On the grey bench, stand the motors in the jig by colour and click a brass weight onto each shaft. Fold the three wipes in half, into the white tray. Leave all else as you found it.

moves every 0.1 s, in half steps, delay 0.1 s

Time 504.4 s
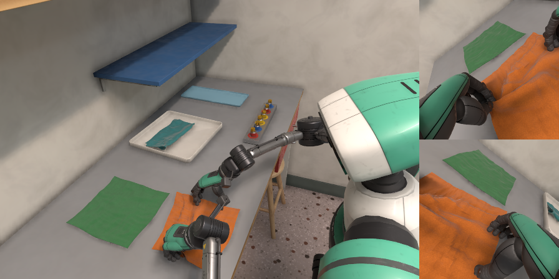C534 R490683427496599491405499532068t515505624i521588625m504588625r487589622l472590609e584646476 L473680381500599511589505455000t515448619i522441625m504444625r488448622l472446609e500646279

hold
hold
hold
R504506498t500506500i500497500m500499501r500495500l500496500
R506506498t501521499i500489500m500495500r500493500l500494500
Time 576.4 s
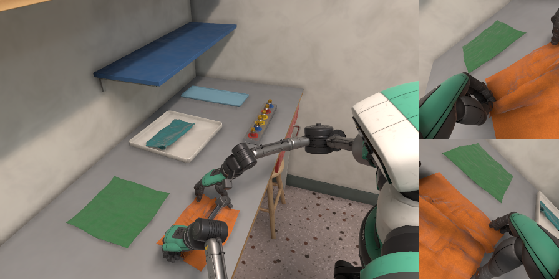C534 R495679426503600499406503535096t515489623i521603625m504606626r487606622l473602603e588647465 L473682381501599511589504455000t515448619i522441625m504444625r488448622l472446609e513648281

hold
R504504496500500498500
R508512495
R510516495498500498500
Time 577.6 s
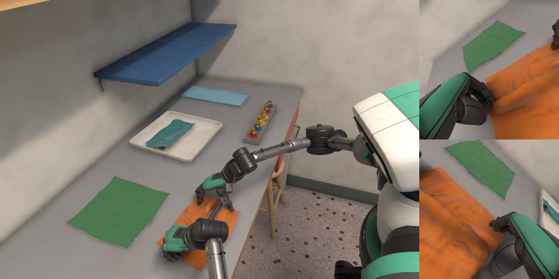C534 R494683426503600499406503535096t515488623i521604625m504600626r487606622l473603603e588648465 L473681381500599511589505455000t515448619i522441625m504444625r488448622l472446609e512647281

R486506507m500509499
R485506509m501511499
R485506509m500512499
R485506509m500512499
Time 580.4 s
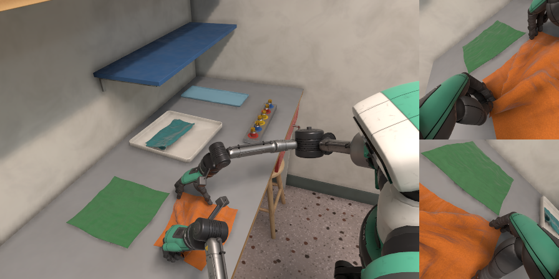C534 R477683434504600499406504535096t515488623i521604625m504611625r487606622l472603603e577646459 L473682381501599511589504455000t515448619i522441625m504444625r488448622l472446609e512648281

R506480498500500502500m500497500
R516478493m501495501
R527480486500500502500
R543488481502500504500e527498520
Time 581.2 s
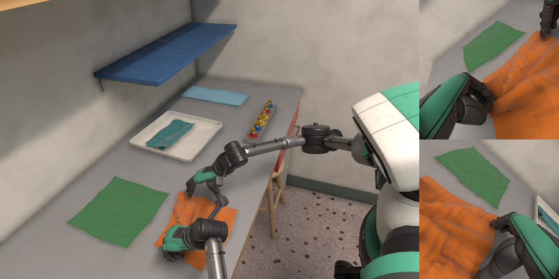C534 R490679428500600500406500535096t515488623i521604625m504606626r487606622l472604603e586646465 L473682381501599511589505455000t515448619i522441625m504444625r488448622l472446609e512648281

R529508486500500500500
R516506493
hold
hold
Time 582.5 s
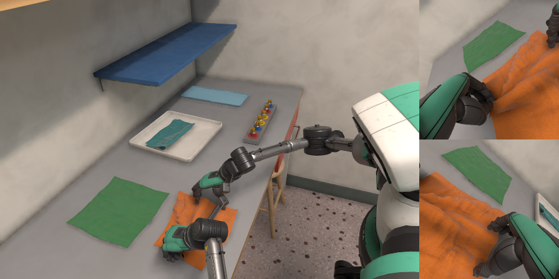C534 R492681425499600500407499537079t515503627i521596627m504599626r487600622l472599605e586648464 L473682381501599511589504455000t515448619i522441625m504444625r488448622l472446609e512648281

R502514500
R502514500
R500510500
R500508500
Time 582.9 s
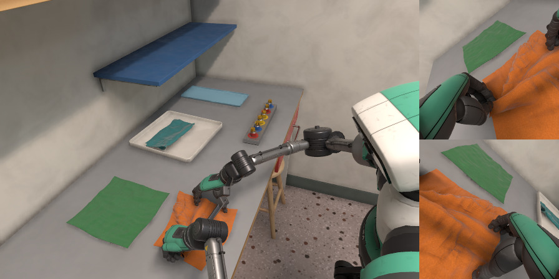C534 R492683425499600500407499537088t515495625i521599625m504599625r487600622l472599605e587649464 L473682381501599511589504455000t515448619i522441625m504444625r488448622l472446609e512648281

hold
hold
R500504500500500498500m500501500
Rt500499499
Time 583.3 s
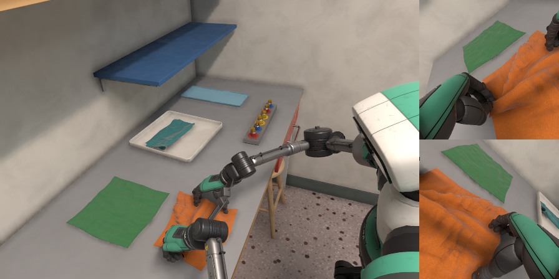C534 R492684425498600501407498537089t515495625i521599625m504598625r487600622l472599605e587649464 L473682381501599511589505455000t515448619i522441625m504444625r488448622l472446609e512648281

Rm500502500
Rt500504499i500495500m500495500r500496500l500498501
Rt500505500
Rt500506500i500495500r500496500l500498501
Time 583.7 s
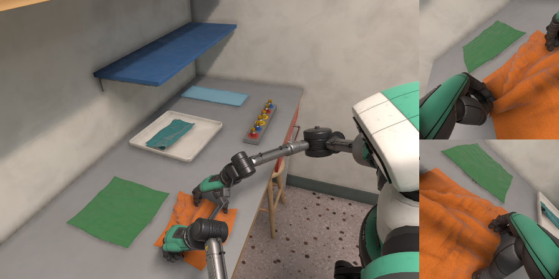C534 R491684425498600501407498537084t515498624i521595625m504598625r487597622l472598606e587649464 L473682381501599511589504455000t515448619i522441625m504444625r488448622l472446609e512648281

Rt500507500i500495500m500494500r500496500l500497501
Rt500507500i500495500r500496500l500497501
Rt500507500i500495500r500496500
Rt500506500i500495500m500494501r500496500l500497502
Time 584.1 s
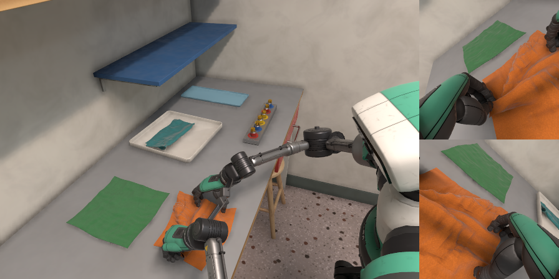C534 R491684425499600501407498537073t515504624i521589625m504596625r487592622l472594607e587649464 L473682381501599511589505455000t515448619i522441625m504444625r488448622l472446609e512648281

Rt500506500i500495500m500494501r500496500l500492502
Rt500506500i500495500r500496500l500490502
Rt500505500i500495500r500495500l500496501
Rt500505500i500495500m500495500l500501499
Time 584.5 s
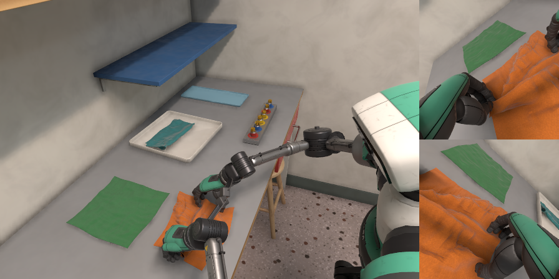C534 R491684425498600501407498537064t515510624i521585625m504594625r487587622l473583611e587649464 L473682381501599511589505455000t515448619i522441625m504444625r488448622l472446609e512648281

Ri500495500m500495500r500495500l499503498
Rt500504500i500495500m500495500r500495500l499503498
Rt500504500i500495500m500495500r500495500l499503498
Ri500495500m500495500r500495500l499504498
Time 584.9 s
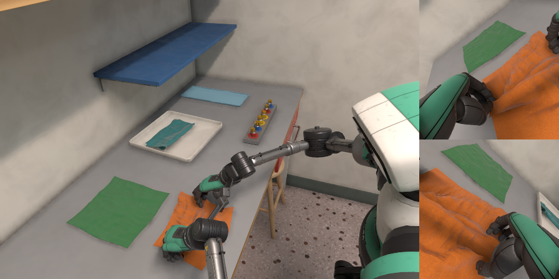C534 R491684425498600501407498537057t515513624i520580625m504590625r487582622l473582611e587649464 L473682381501599511589505455000t515448619i522441625m504444625r488448622l472446609e512648281

Rt500504500i501495500m500495500r500495500l499508498
Rt500504500i501495500m500495500r500495500
Rt500504500i500495500m500495500r500495500
Rt500504500i500495500m500495500r500494500
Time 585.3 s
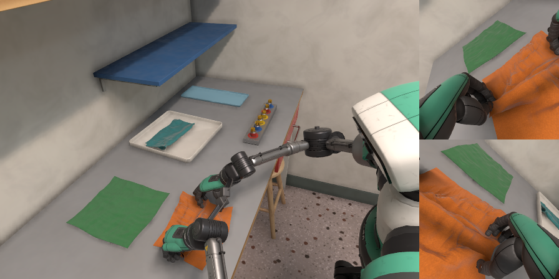C534 R491684425499600501407498537050t515515624i521575625m504585625r487577622l472590609e587649464 L473682381501599511589505455000t515448619i522441625m504444625r488448622l472446609e512648281

Rt500504500i500495500m500495500r500494500
Rt500504500i500495500m500495500r500494500
Rt500504500i500494500m500495500r500494500
Ri500494500m500496501r500494500
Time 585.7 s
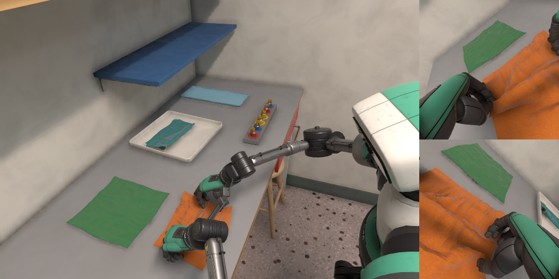C534 R491684425499600501407499537043t515517624i521571626m504579625r487570622l472590609e587649464 L473682381501599511589505455000t515448619i522441625m504444625r488448622l472446609e512648281

Rt500504500i500493499m500496500r500494500
Rt500504500i500492499m500495500r500494500
Rt500504500i500493499m500495500r500494500
Rt500505500i500495500m500495500r500494500
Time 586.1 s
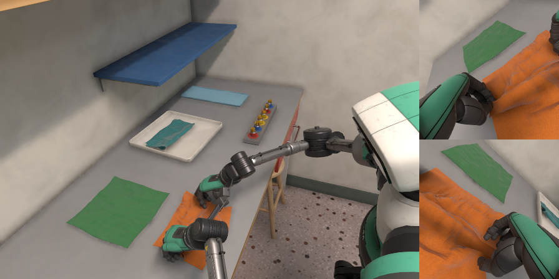C534 R491684425499600501407499537035t515520625i521564625m504575625r487563622l472590609e587649464 L473682381501599511589505455000t515448619i522441625m504444625r488448622l472446609e512648281

Ri500495500m500495500r500494500
Rt500505500i500495500m500495500r500494500
Rt500506500i500493500m500495500r500494500
Rt500506500i500494500m500495500r500494499
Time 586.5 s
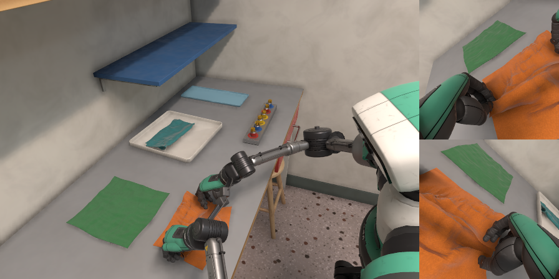C534 R491683425499600501407498537028t515523625i521562626m504570625r487555622l472590609e587649464 L473682381501599511589505455000t515448619i522441625m504444625r488448622l472446609e512648281

Rt500506500i500498499m500495500r500494499
Rt500507500m500495500r500494500
Rt500507500m500495500
Rt501508499m500494499r500497500
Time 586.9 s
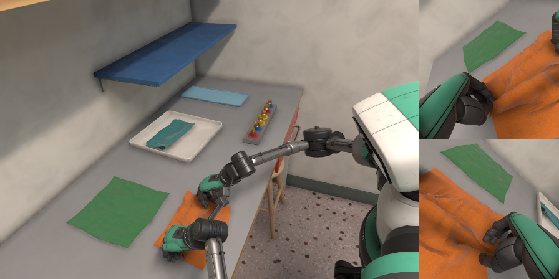C534 R491683425499600501407499537021t514527625i522561626m504566626r487548622l472590609e587649464 L473682381501599511589505455000t515448619i522441625m504444625r488448622l472446609e512648281

Rt501503499
Rm500494500
Rm500495500
Rm500494500
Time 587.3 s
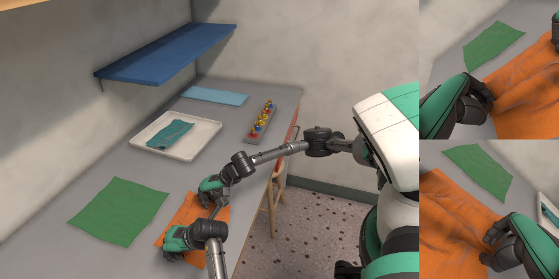C534 R491683425499600501407499537018t515528625i522560625m504561626r487547622l472590609e586649464 L473682381501599511589505455000t515448619i522441625m504444625r488448622l472446609e512648281

Rt502523493i499489496m500495497r500508500
Rt505541480i498479491m501489494l501498500
Rt508550468i498473486m501485492l501497501
Rt507535474r500502500
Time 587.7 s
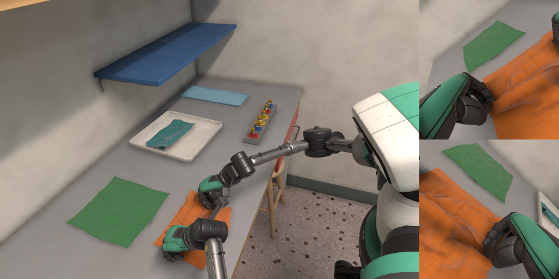C534 R491684425499600501407499537000t514549618i519554623m505554622r488554621l472588609e587649464 L473682381501599511589504455000t515448619i522441625m504444625r488448622l472446609e512648281

R502502500t508531478i500477488m500492496l500497501
Rt501485507i500504502m500503503r500498500l500499500
Rt501489507i500501502m500501503r500496500l500498499
Rt501492506i500500502m500500503r500496500l500499499
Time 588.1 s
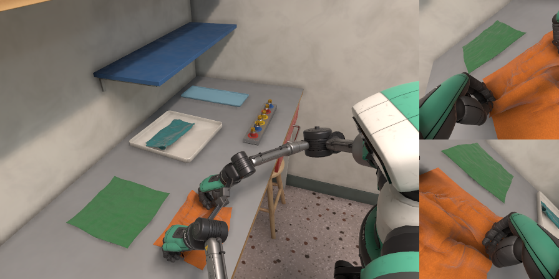C534 R492684425499600500407499537000t514543622i521554624m504554624r488552621l472586610e587649464 L473681381500599511589505455000t515448619i522441625m504444625r488448622l472446609e512648281

Rt501499502i500499501m500498501r500495500l500497499
Rt500504501i500497501m500497501r500496500l500495500
Rt500505500i500496500m500496501l500495500
R500500500500500500500t500506500i500495500m500496501l500494500
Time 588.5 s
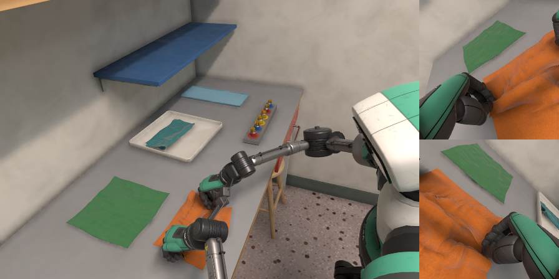C534 R491683425499600501407499537000t514541625i521552626m504552625r488547621l472581609e587649464 L473682381501599511589505455000t515448619i522441625m504444625r488448622l472446609e512648281

Rt501508499m500499500l500494500
Rt503528488i498483493m501492496l500490500
Rt507547473i497473486m501487493l500487500
Rt510555460i495468481m501484491l501484500
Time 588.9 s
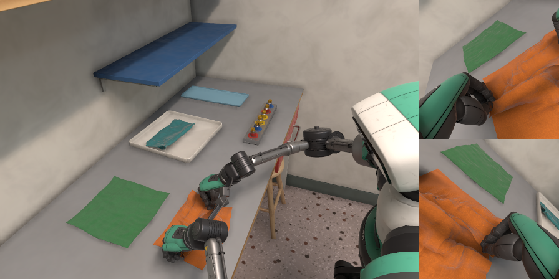C534 R491683425499600501407498537000t514548624i523549625m505549625r488547621l472570609e587649464 L473682381501599511589504455000t515448619i522441625m504444625r488448622l472446609e512648281

Rt510550462i493470482l501483500
Ri495470482l501484500
Rt511547464
hold
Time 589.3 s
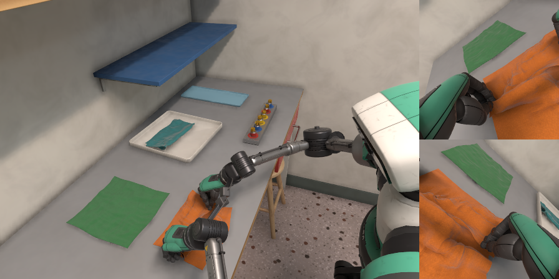C534 R491683425499600501407499537000t513551623i522548625m504549625r488547621l472550610e587649464 L473682381501599511589505455000t515448619i522441625m504444625r488448622l472446609e512648281

hold
hold
hold
hold
hold
hold
hold
hold
Ri495471482
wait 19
R500496500
R500492500t510546465
R500486500t508535477i496480488m501489493r500503500l499503500
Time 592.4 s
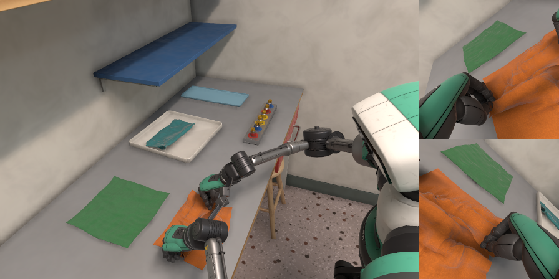C534 R491683425499600501407499537000t513551623i522547625m504549625r488547621l473549609e586649464 L473682381501599511589504455000t515448619i522441625m504444625r488448622l472446609e512648281

R500482498t504514493i498492496m501495497l500503500
R500480498t502489501i499506501m500505500r500509500l500507500
R500480500t501491502i500503501m499500500r500503500l500503500
R500482500t502487501i500507500m499505500r500507500l500506500
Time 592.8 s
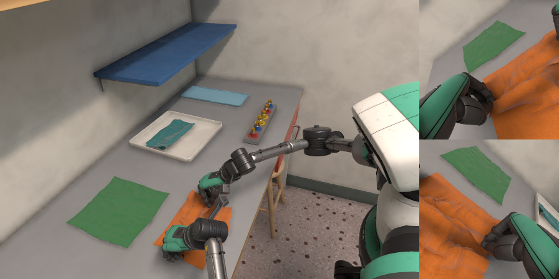C534 R491679425499600501407499537000t513548622i522550625m504552625r488553621l473554609e586648464 L473682381501599511589505455000t515448619i522441625m504444625r488448622l472446609e512648281

R500486500t502491502i500504500m500502500r500502500l500503500
R500490498498500498500t502486502i500510500m500508500r500507500l500507500
R500494500t502492502i500504501m500503500r500502500l500503500
R500496500500500500500t501491500i499508500m500507500r500506500l500507500
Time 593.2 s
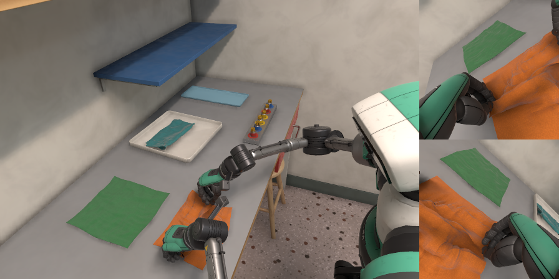C534 R491677425500600500407500537006t515537624i522557625m504558625r488558621l472560609e585647464 L473682381501599511589505455000t515448619i522441625m504444625r488448622l472446609e512648281

Rt500490500i499510500m500510500r500509500l500509500
Rl500509500
hold
hold
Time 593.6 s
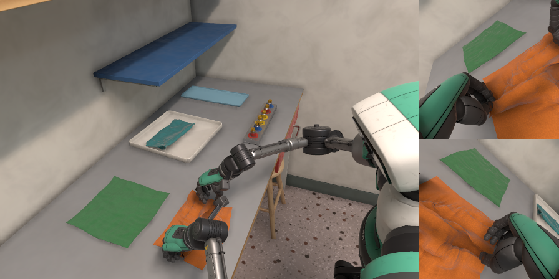C534 R491677425499600500407499537025t515527624i521567625m504567625r488567621l472569609e585647464 L473682381501599511589504455000t515448619i522441625m504444625r488448622l472446609e512648281

Rt500497500i500502500m500502500r500502500l500502500
Rt500496500i500503500m500502500r500503500l500503500
Rt500497500
hold
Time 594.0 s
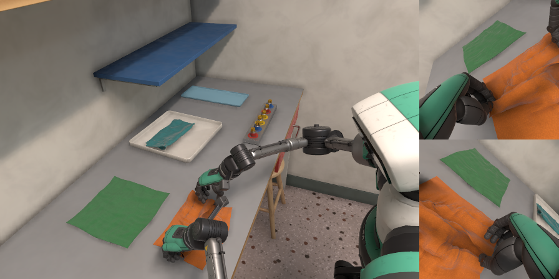C534 R491677425499600500407499537031t515524624i521570625m504570625r488570621l472572609e585647464 L473682381501599511589504455000t515448619i522441625m504444625r488448622l472446609e512648281

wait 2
R500494500498500500500t500498500i500502500m500503500r500503500l500503500 L500496500502500498500
R498486502t500497500i500503500m500504500 L498492500504500496500
R494476502496498502500t500494500i500505500m500506500r500505500l500505500 L494490500508500495500
R492472503494498502500t500497500i500502500m500502500r500502500l500502500 L492488501510500493500
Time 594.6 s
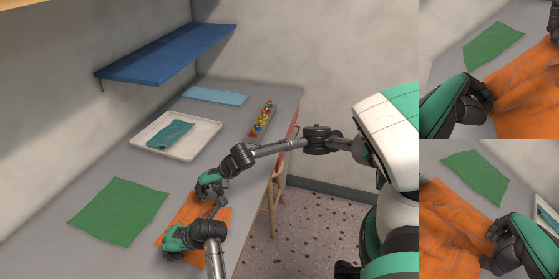C534 R491676425499600499407499537036t515522624i521572625m504573625r487573621l472575609e585646464 L473681381502599513589504455000t515448619i522441625m504444625r488448622l472446609e512647281

R490468505492498503500t501493500i500507500m500506500r500507500l500507500 L494486500511500491500
R490466505492500503500t501497500i500503500m500502500r500503500l500503500 L492484501511500491500
R490464505492500503500t500492500i500507500m500507500r500508500l501506500 L492484501513500491500
R492464503492498503500t500498500i500502500m500502500r500502500l501502500 L492484501513500491500
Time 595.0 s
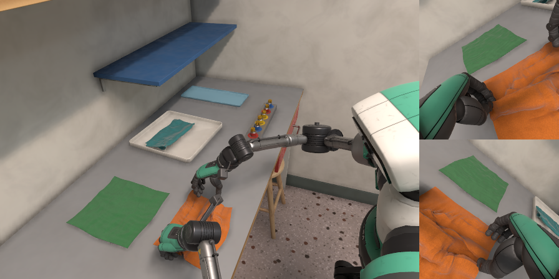C534 R489669426497600494407500536047t515516624i521578625m504578625r487578621l472580609e584645464 L471678382508598521589502455000t514448619i522441625m504444625r488448622l472446609e513647279

R494474502494498502500t500493500i500507500m500507500r500507500l500507500 L494484498511500491500
R496484502496500502500t500498500i500502500m500502500r500501500l500502500 L494486500509500491500
Rt500493500i500506500m500507500r500506500l500506499 L494490500510500493500
R500498500t500494500i500506500m500506500r500506500l501503500 L496492500508500495500
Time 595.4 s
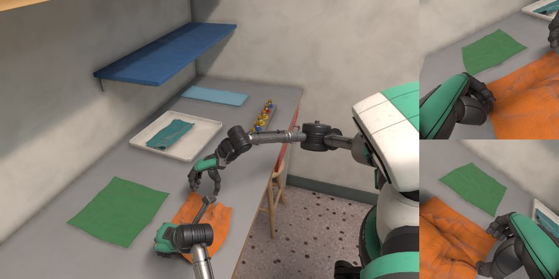C534 R488665426496599490406500535058t515511624i521583625m504583625r487584621l472586609e584644464 L470675382514595528589500455000t514448619i522441625m504444625r488448622l472446609e513647278

hold
Rt500497500 L500496500
Rl500502499
hold
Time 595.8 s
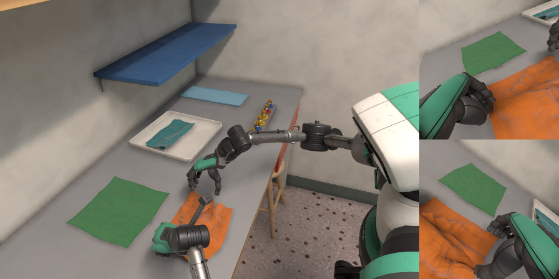C534 R488665426496599490406500535069t515505624i521589625m504589625r487590621l473589609e584644464 L470674382515594531589500455000t514448619i522441625m504444625r488448622l472446609e514647277

hold
Rl500500501 L500494500
Rl499500500 L500486500498500500500
L500476500
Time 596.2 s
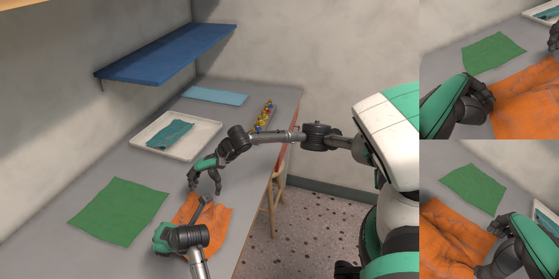C534 R488665426496599490406500535070t515504624i521589625m504589625r487590621l473592608e584644464 L470674382515594531589500455000t514448619i522441625m504444625r488448622l472446609e513647278

L500470500496500502500
Rl500503499 L500466502496500502500
L500462502494500502500
L500464502494500502500
